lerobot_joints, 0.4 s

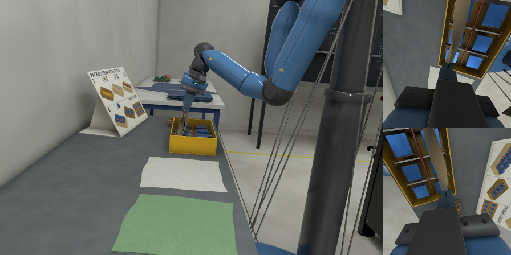R joints 6 -2 121 2 -104 -96, 452 -252 963, 25 0 -97, 97 1 25, 2. L joints -42 13 101 -10 -104 -51, 451 -65 963, 25 0 -97, -97 -1 -25, 2. Torso joints 762. Base. Camera 448 1121 1193, -2 -97 -25, -100 0 7
{"right_j1.pos": 6.4, "right_j2.pos": -2.4, "right_j3.pos": 120.6, "right_j4.pos": 1.5, "right_j5.pos": -104.0, "right_j6.pos": -96.3, "right_grip.pos": 2, "left_j1.pos": -41.5, "left_j2.pos": 13.1, "left_j3.pos": 101.5, "left_j4.pos": -9.5, "left_j5.pos": -103.5, "left_j6.pos": -50.9, "left_grip.pos": 2, "t1.pos": 762.1, "forward.pos": 0.0, "left.pos": 0.0, "turn_left.pos": 0.0}

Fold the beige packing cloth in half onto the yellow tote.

{"right_j1.pos": 7.0, "right_j2.pos": -7.2, "right_j3.pos": 122.4, "right_j4.pos": 1.9, "right_j5.pos": -98.7, "right_j6.pos": -96.8, "right_grip.pos": 0, "left_j1.pos": -44.0, "left_j2.pos": 9.6, "left_j3.pos": 102.9, "left_j4.pos": -11.5, "left_j5.pos": -100.1, "left_j6.pos": -48.6, "left_grip.pos": 0, "t1.pos": 762.1, "forward.pos": 0.0, "left.pos": -0.1, "turn_left.pos": 0.0}
